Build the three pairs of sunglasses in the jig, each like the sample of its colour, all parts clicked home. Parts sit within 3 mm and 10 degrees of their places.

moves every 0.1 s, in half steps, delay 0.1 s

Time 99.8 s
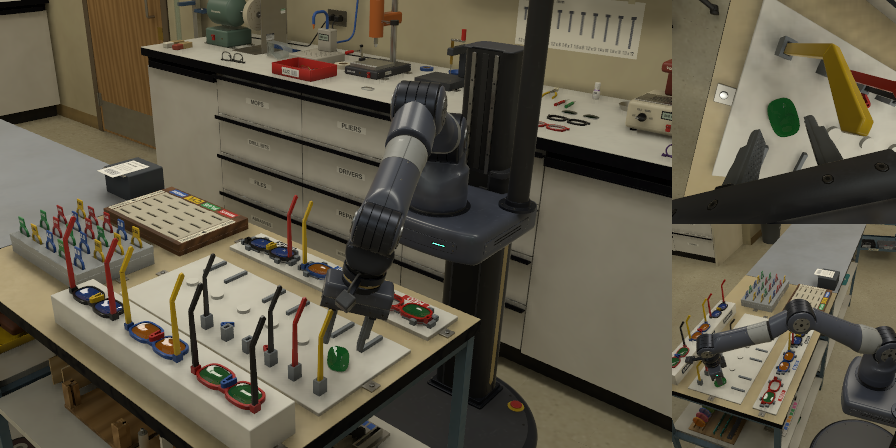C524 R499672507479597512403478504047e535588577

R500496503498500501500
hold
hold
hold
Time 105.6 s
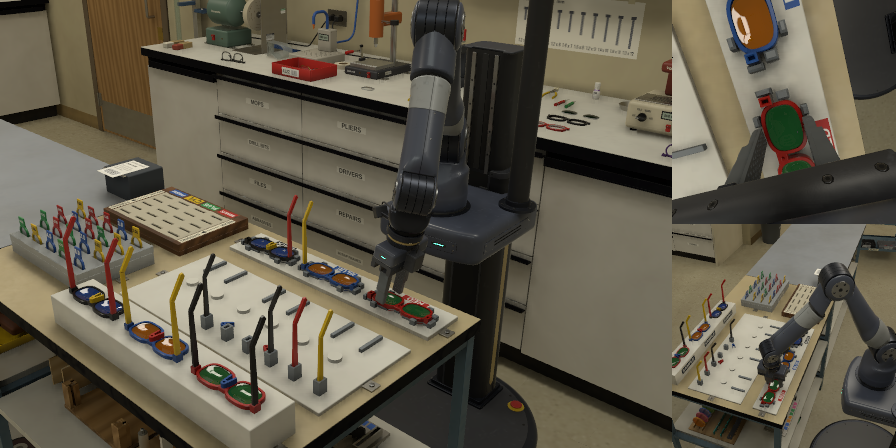C524 R523677558485598513566500575040e545554602

R498496504486500483500
R497498503482500479500
R498500501481500482500
R498510501488500489500
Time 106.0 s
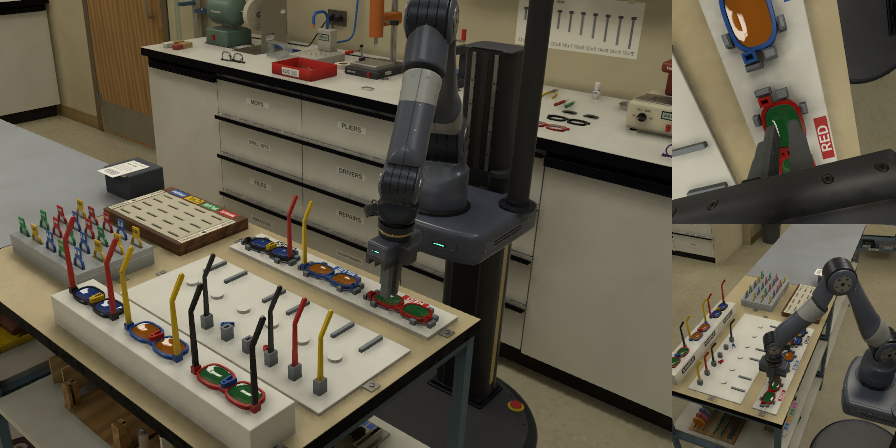C524 R522676559497600503566500575013e542551606

R500518503
R501512502
R501504502
hold
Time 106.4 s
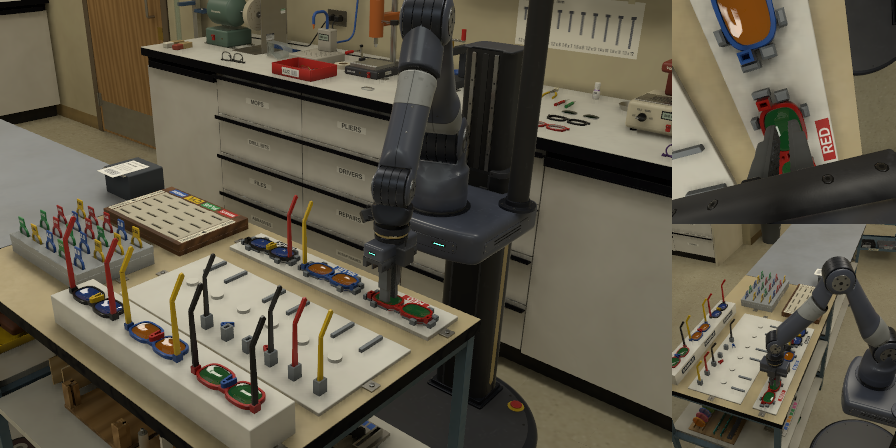C524 R523679559499600500566501575013e540552606

hold
R501514502
R500526503
R501530502
R501530502
R501522502
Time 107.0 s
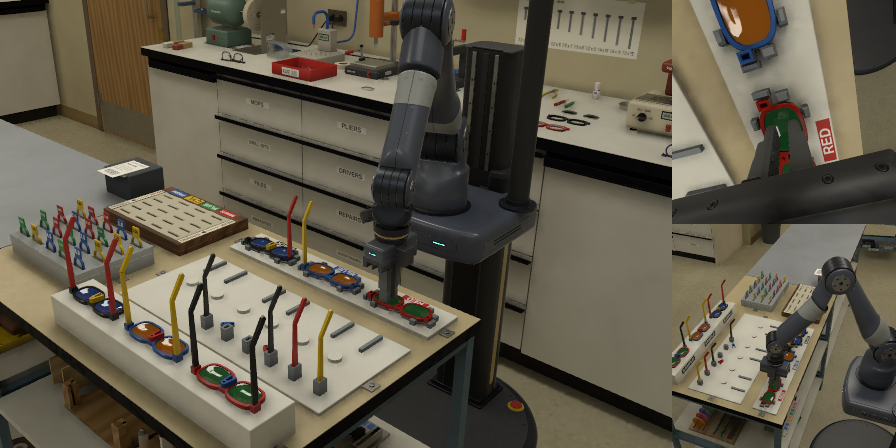C524 R522679559499600499566501575013e540552605

R501514502
R501512502
hold
hold
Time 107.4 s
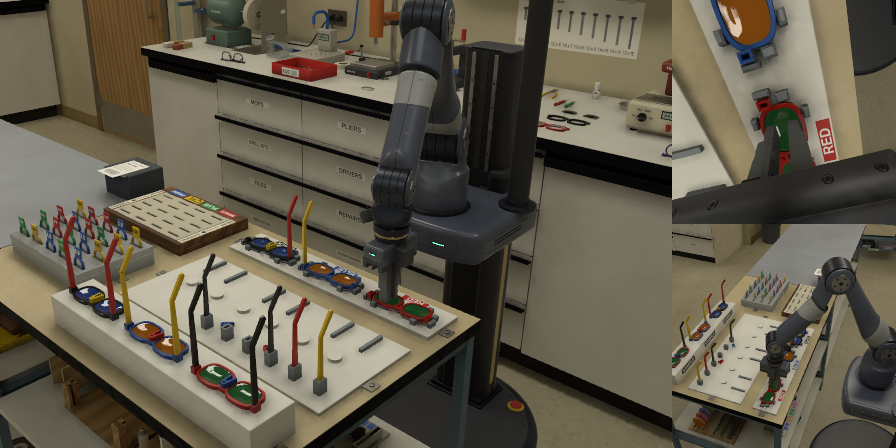C524 R522679559499600499566501575013e540552606

R498490501
R490470495499502498512
R461468470495508497500
R429482445492516497500
R407496432492520497500
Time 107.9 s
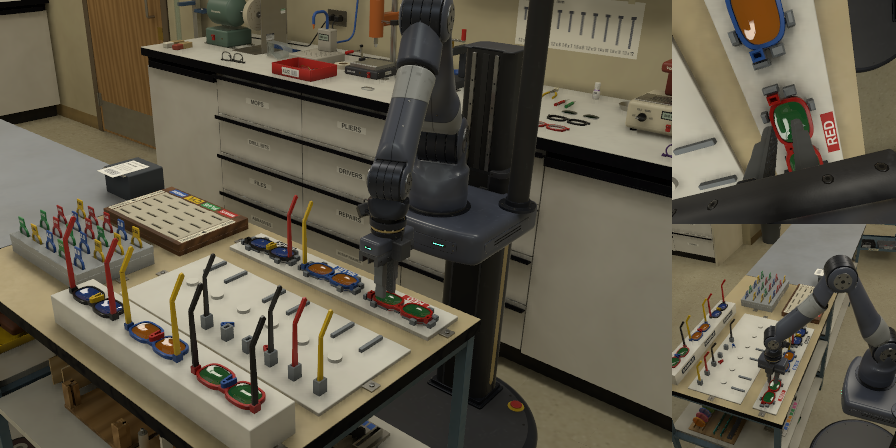C524 R519674556500600498568501573024e539551608

R400498428492520494500
R398498425491522492500
R400498425490522495500
R400500425490522495500
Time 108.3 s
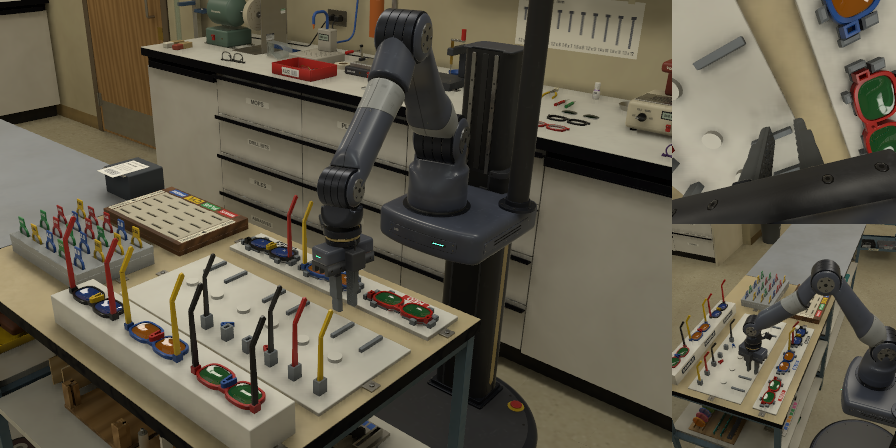C524 R498674540504600492579502562025e527560601

R402498426489520494500
R406498431489520494500
R412498436492520494500
R437498452495514497500
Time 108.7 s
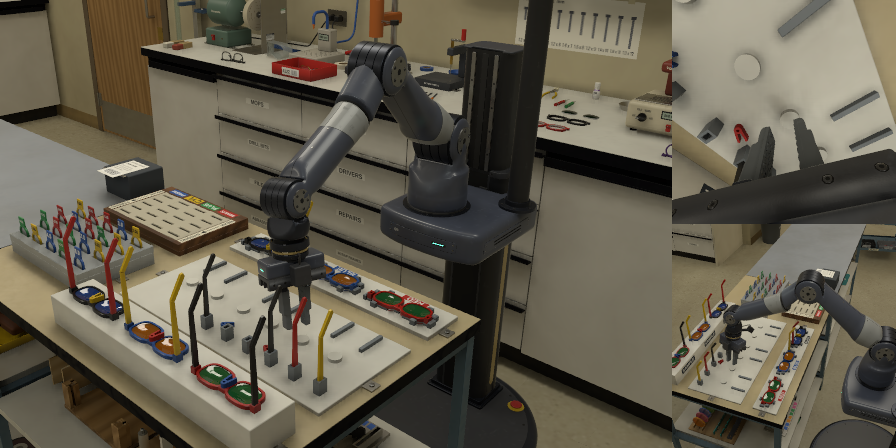C524 R476674524507598484588501548025e515575594

R461498470496508498500
R483496486
hold
hold
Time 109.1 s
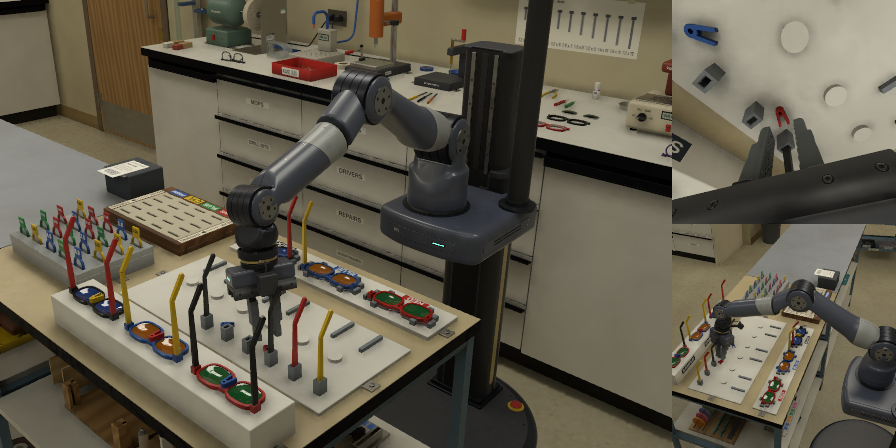C524 R467674516509598481591500542025e509586591

hold
R502512499
R503526495
R503530495
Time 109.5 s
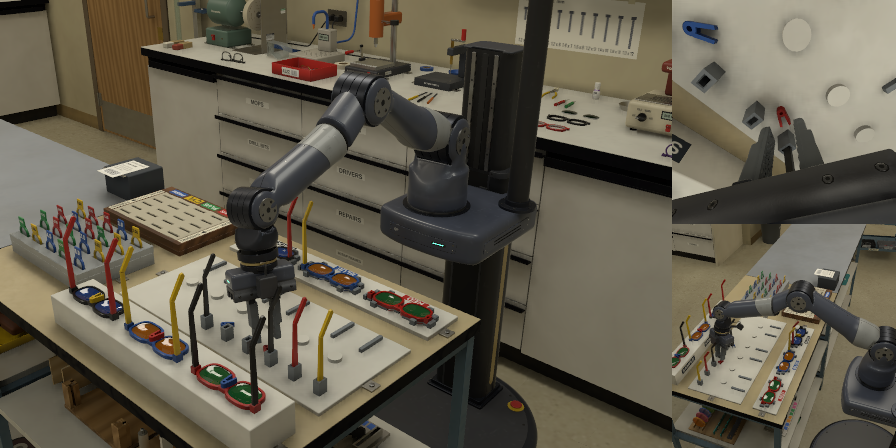C524 R467676516508598481591500542025e509587590

R503526497498502501500
R503516500
R503506500
R500500500
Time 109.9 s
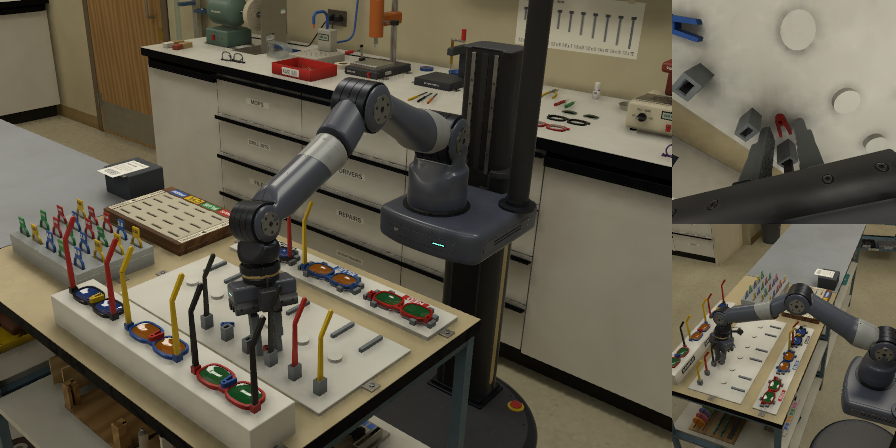C524 R467681515508598481591501541025e509589589

hold
hold
R500498503500500500485
hold
hold
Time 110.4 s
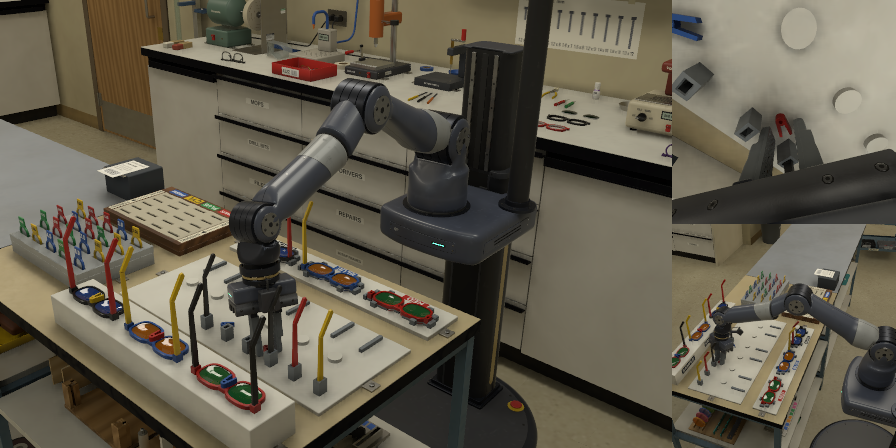C524 R467681515508598481591501541020e508590589

R501498502
R501498502499500498495
hold
hold
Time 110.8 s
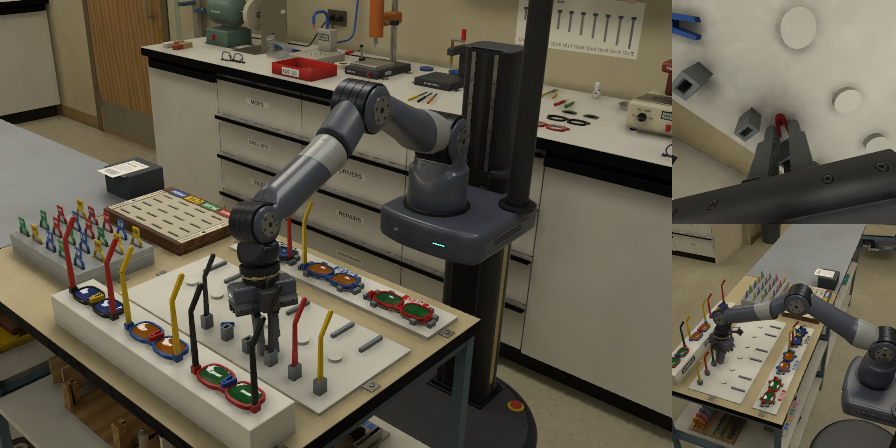C524 R467681515508598480591500541013e508590589

hold
R501484507501496502500
R503470519501490502500
R514458544501470504500
R526458570504448507500
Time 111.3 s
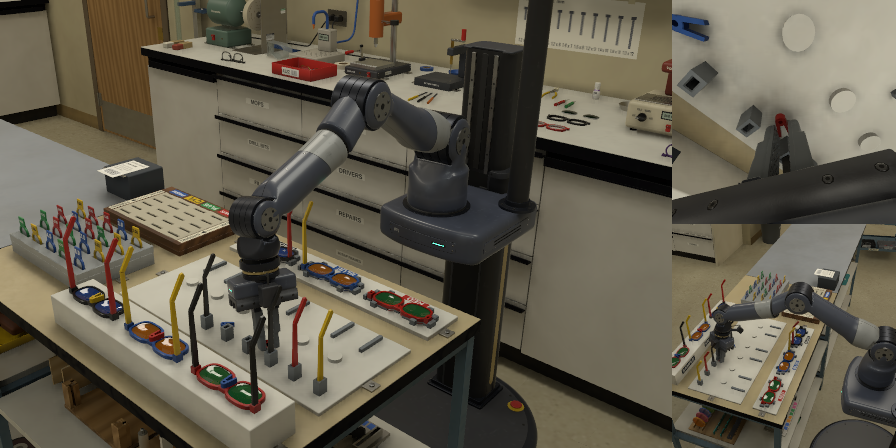C524 R467678516508598481590501544013e509587590

R532462586505432509500
R535472589505428506500
R536482593507424505500
R536490590507426505500
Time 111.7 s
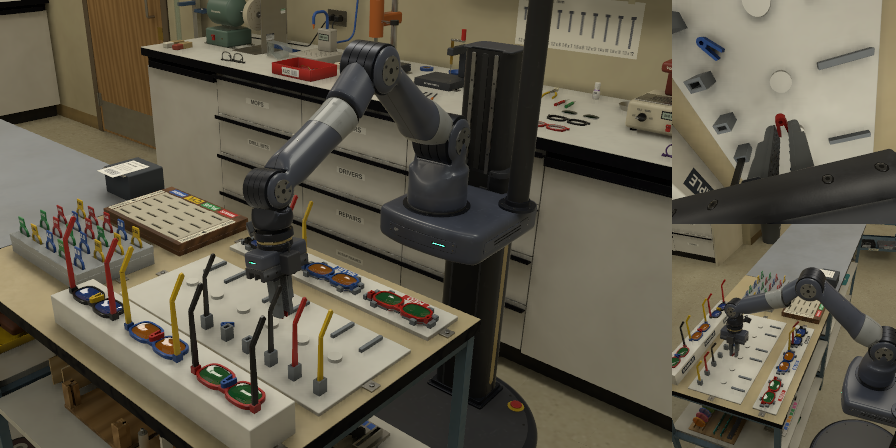C524 R474670533510599488560504580013e513571598

R537496592504426502500
R537498592504424499500
R537498592504424499500
R536500590504426499500
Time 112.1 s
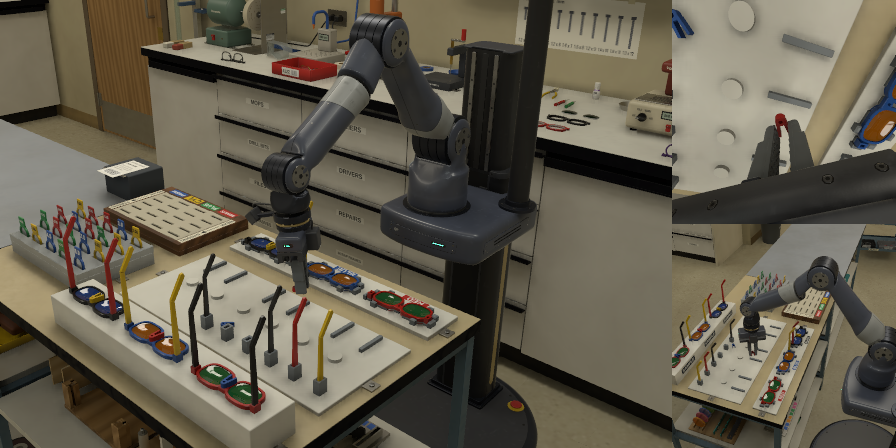C524 R482669552512599497508502600013e518561607

R536504590505426496500
R536508588505426493500
R534510585503430492500
R531512579502436490500
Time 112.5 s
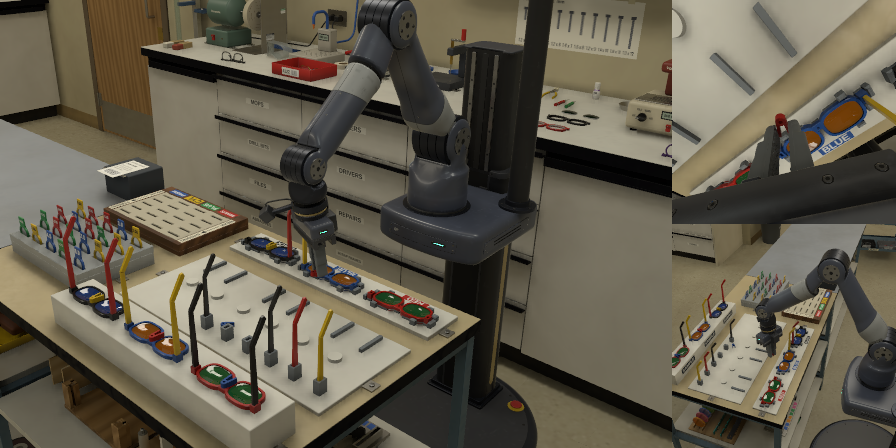C524 R490670571513599507454499589013e522554614

R523512560502452493500
R516508537502470496500
R507504518502486499500
hold
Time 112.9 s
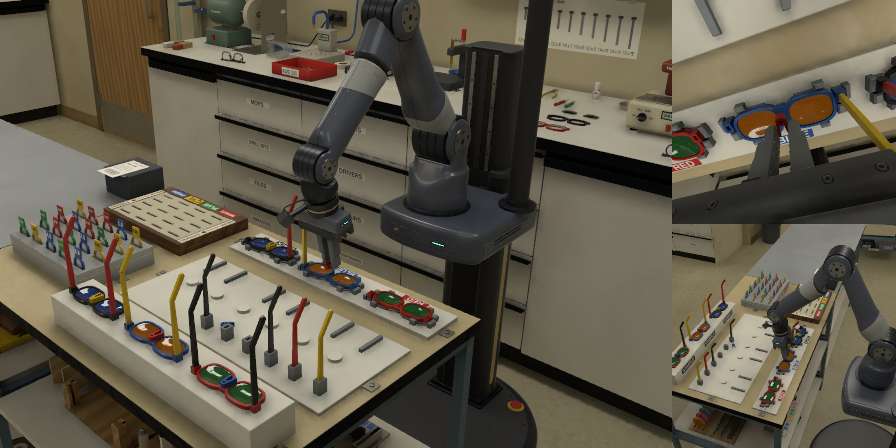C524 R495673584514598514425502566013e523551617

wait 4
R500500500
hold
hold
hold
R501508502499498498500
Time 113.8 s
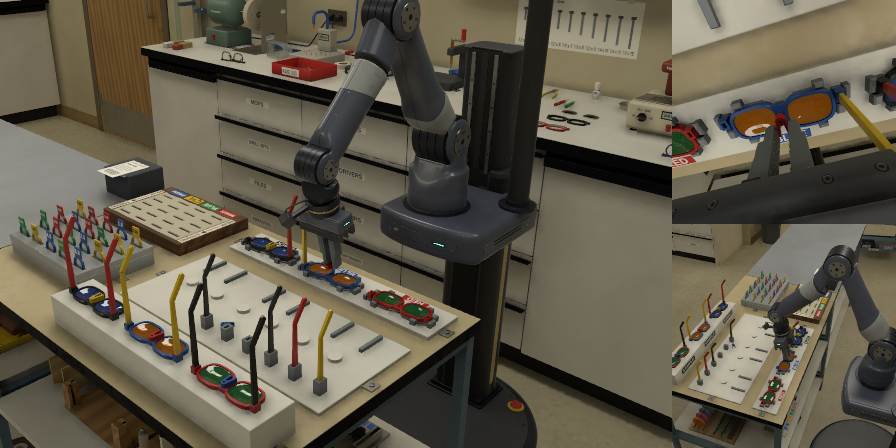C524 R495673585514598514424501565013e523551617

R503514503499496498500
R503516503
R501514502
R501510502
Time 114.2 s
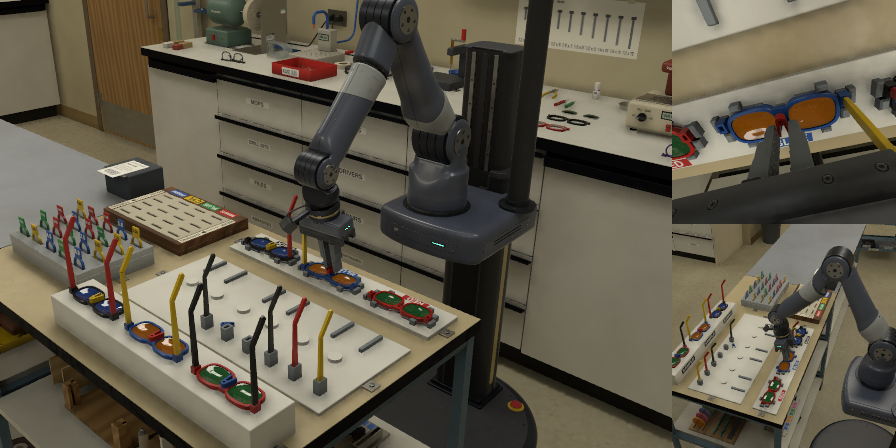C524 R495676585514598514423502563013e522552616

R500504503497500500510
R501502502499500498508
R501500502500500500500
hold
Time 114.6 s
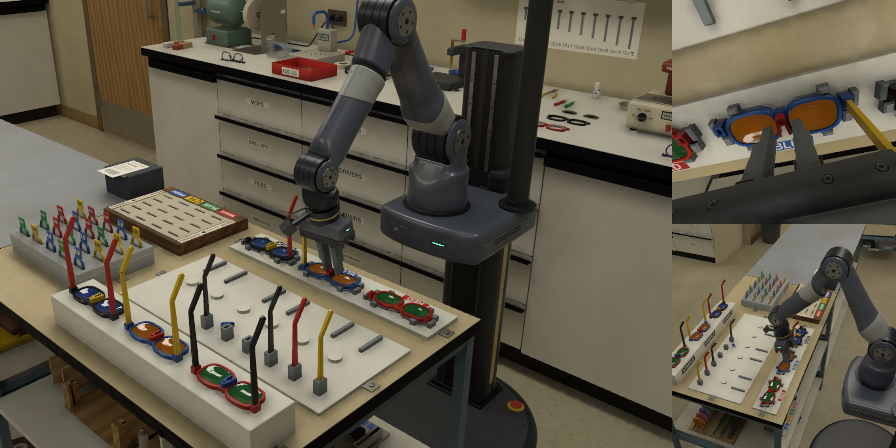C524 R495677585515598513423503563021e521553615

R500496503
R500488503
R500482500498500501500
R495484494491500508500
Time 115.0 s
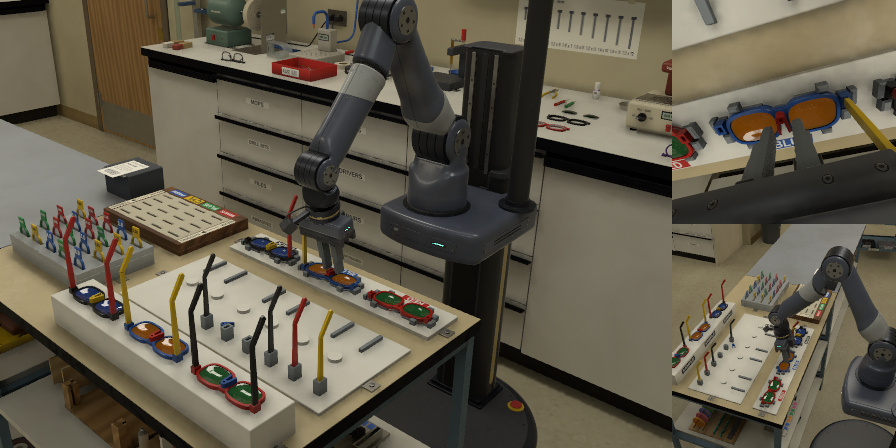C524 R495676585514598513423502563021e522552616

R489490491486500515485
R488494489483500517500
R490498488482500519500
R493504492
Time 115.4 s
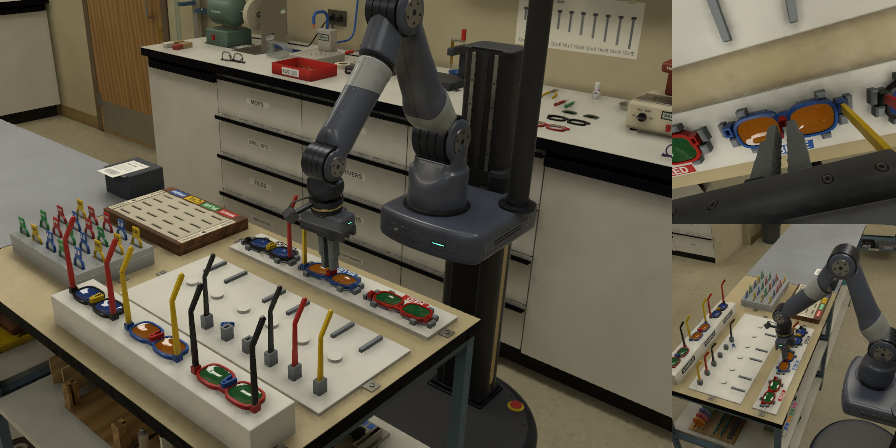C524 R493674582504600503423501563005e525549619

R499510498495500504500
R498512501
R500508503500500500500
hold
